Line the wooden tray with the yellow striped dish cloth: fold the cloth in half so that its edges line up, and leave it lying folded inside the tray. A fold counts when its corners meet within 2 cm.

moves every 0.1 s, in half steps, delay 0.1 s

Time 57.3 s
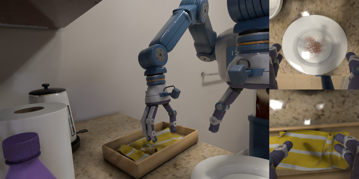C508 R518551382506599489425497434084t500448646i512549647m488549647e567449441 L551531326500600500442500581126t500575645i512426647m488426647e616439372

R493500484510500506500t500499500m500503500
hold
hold
R510496504
hold
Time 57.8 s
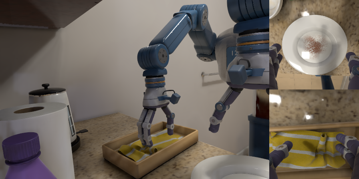C508 R516551380503600494425498434088t500447646i512552647m488552647e566453440 L551531326500600500442500581126t500575645i512426647m488426647e616439372

R508500502500500500500t500499500i500502500m500501500
R507514504503508499500
R506528506504514500500
R507538507503514502500t500499500
R507540507503508502500
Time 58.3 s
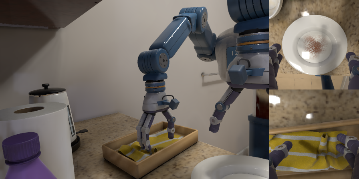C508 R515557380502600496420499441090t500446646i512553647m488553647e565457439 L551531326500600500442500581126t500575645i512426647m488426647e616439372

R509530505
R510516504500500500500
R510510506
R510508506t500498500i500502500m500503500
R511506509
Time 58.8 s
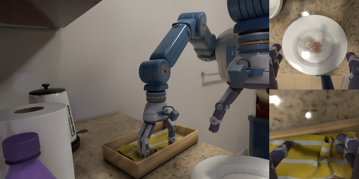C508 R515562380501600497419499442091t500445646i512554647m488553647e564461438 L551531326500600500442500581126t500575645i512426647m488426647e616439372

R513504510498496499500t500495500i500505500m500505500
R513502510498494499500i500505500m500504500
R511502509500494500500t500492500i500506500m500506500
R512502507500494500500t500493499i500506499
R512502507500494500500t500491498i500507499m500507499
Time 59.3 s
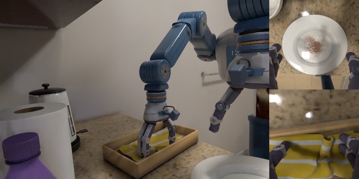C508 R516562381501600497421499439103t500440646i512560647m488560647e564460438 L551531326500600500442500581126t500575645i512426647m488426647e616439372

R511502509498494499500t500492498i500506499
R511500509498494499500m500505499
hold
Ri500501500
R510498504t500500501i500499500m500501500
Rt500501501m500500501
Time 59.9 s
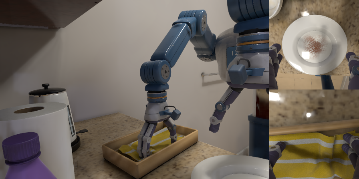C508 R516562382501600497422499437116t500432644i512566646m488565646e564458438 L551531326500600500442500581126t500575645i512426647m488426647e616439372

Rt500503502i500498501m500498501
Rt500509502i500494502m500493502
Rt500517503i500488503m500487502
Rt500525502i500482502m500481502
Rt500523501i500483501m500483501
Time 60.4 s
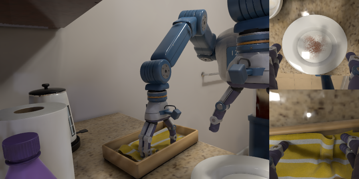C508 R516561382502600497423499437094t500444647i512556648m488555648e564458438 L551531326500600500442500581126t500575645i512426647m488426647e616439372

Rt500514500i500490500m500490500
Rt500504499i500497499m500497499
Rt500499499
hold
Rt500500499i500499499m500499499
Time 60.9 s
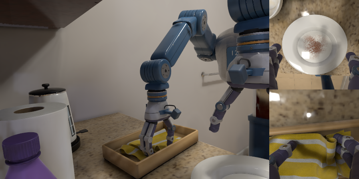C508 R516562382501600497423499437074t500456646i512547647m488547647e564458438 L551531326500600500442500581126t500575645i512426647m488426647e616439372

R509502505502500492500m500498499
R511500505504504486500t500501499i500497499m500497499
R512500503500514488500
R516502500494518494500t500490500i500508500m500508500
R516504500492512502500t500480500i500520500m500521500
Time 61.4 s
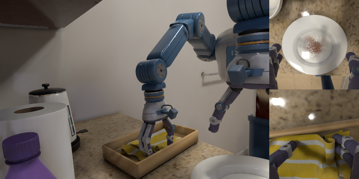C508 R516561381507600495418503444073t500455645i512545646m488545646e563460439 L551532326500600500442500581126t500575645i512426647m488426647e616439372

R515504502494504506500i500518500m500524499
Ri500510500m500521498
Rm500509499
Rt500498500m500499500
Rm500493501
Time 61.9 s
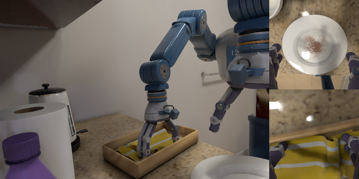C508 R517562380504600493416500445112t500436645i512562647m488570645e564458439 L551531326500600500442500581126t500575645i512426647m488426647e616439372

Rm500493501
Rm500494501
Rm500495501
hold
Rt500497500i500504500m500500501
R509498505t500496500i500505499m500501501
R507498504497496501500t500494500i500507499m500503501
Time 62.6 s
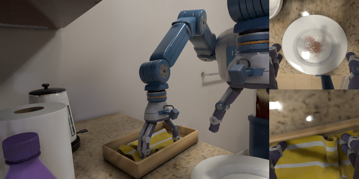C508 R517562381504600493416499445112t500434645i512564647m488564646e564458439 L551531326500600500442500581126t500575645i512426647m488426647e616439372

R509498505t500495500i500504500m500504501
R509498508498496499500t500495499i500503500m500505500
R511498509500494500500t500495499i500503500m500505500
R512498507500494500500t500495499i500503500m500505499
R512498507t500497500i500504500m500506499
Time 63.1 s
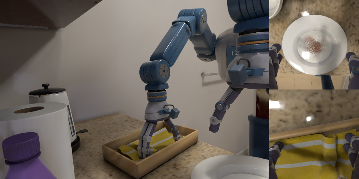C508 R517562382504600493418499443126t500426644i512571646m488571647e565457439 L551531326500600500442500581126t500575645i512426647m488426647e616439372

R510498506498496499500t500500501
Rt500503502m500503500
Rt500504502m500499500
Rt500504502
R508498502t500504502
hold
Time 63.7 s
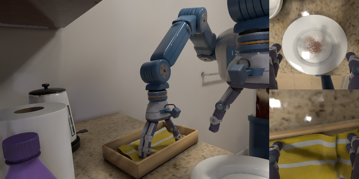C508 R518562382504600492419499441126t500426646i512574646m488574646e565456439 L551531326500600500442500581126t500575645i512426647m488426647e616439372

R507498504496500500500m500499500
R507496504488500500500
R506494506483502501500
R506492506478502501500
R506492506478502501500
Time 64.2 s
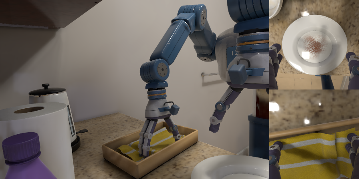C508 R518561383505598482418494443126t500426646i512574646m488573646e565452441 L551531326500600500442500581126t500575645i512426647m488426647e616439372

R506492506477502503500t500502500
R507494507482502503500t500501500
R511496509490500501500
R513498510
R514500511
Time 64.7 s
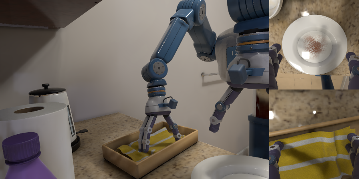C508 R518560385504596471418487445126t500428646i512574646m488573646e565447443 L551531326500600500442500581126t500575645i512426647m488426647e616439372

R513500513
R515500514
R516500512
R514500511
R514500511t500499500
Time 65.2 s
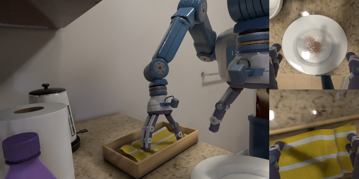C508 R520560387504596471418487445126t500428646i512574646m488573646e566445444 L551531326500600500442500581126t500575645i512426647m488426647e616439372

R516500512
R514500511
hold
hold
hold
R508488502
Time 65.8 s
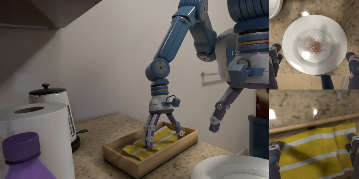C508 R521560389504596471418487445126t500427646i512574646m488573646e567444444 L551531326500600500442500581126t500575645i512426647m488426647e616439372

R506478501t500504500i500494500m500494500
R505482496504498500500t500509499
R505494491512496496500t500507499i500495500m500494500
R503498488516494496500t500502499i500495500m500495500
R502500489516494496500t500501499i500495500
